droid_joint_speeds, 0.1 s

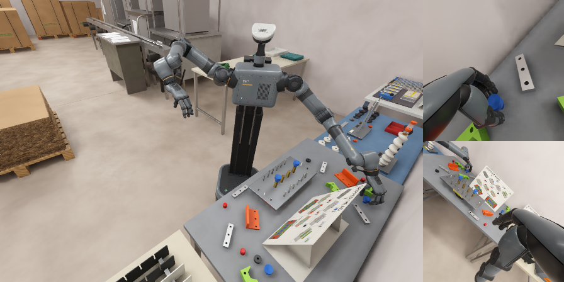R joints 39 126 -31 111 151 -63 -50, 452 -380 406, 1 0 -100, 58 82 1, 96, tips 17 -13 122, 29 106 123, 6 107 125, -18 107 121. L joints 10 52 -6 67 37 -47 30, 555 635 34, 0 -1 -100, -84 -55 1, 40, tips 17 -18 124, 26 -75 125, 6 -75 125, -13 -40 66. Torso joints 731. Base. Camera 1324 -111 898, -79 -10 -61, -15 99 2

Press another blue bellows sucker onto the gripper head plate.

[0.00, 0.00, 0.00, 0.00, 0.00, 0.00, 0.00, 0.00, 0.000, 0.000, 0.000, 0.000, 0.000, 0.000, 0.000, 0.000, 0.000, 0.000, 0.000, 0.000, 0.00, 0.00, 0.00, 0.00, 0.00, 0.00, 0.00, 0.67, 0.000, -0.011, 0.000, -0.002, 0.017, 0.000, 0.000, 0.018, 0.000, 0.000, 0.000, 0.000, 0.000, 0.000, 0.000, 0.00]
